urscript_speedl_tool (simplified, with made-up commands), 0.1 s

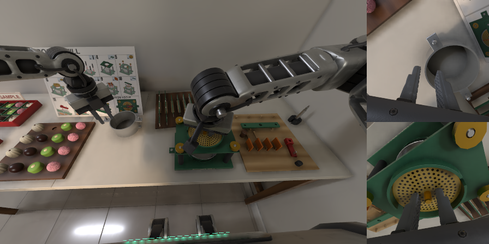R 70 317 236, 11 94 32, -95 0 31, 26. L -296 342 318, 0 100 1, 70 -1 71, 25. Base. Camera 1294, 0 75 66, 100 0 0

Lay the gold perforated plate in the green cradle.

right: speedl(in_tool([-0.018, -0.009, -0.080, 0.04, 0.02, -0.06]), a=5)
right: rq_move(195)
left: speedl(in_tool([-0.005, -0.011, 0.106, 0.00, 0.00, 0.04]), a=5)
left: rq_move(197)
set_base([0.000, 0.000, 0.00])
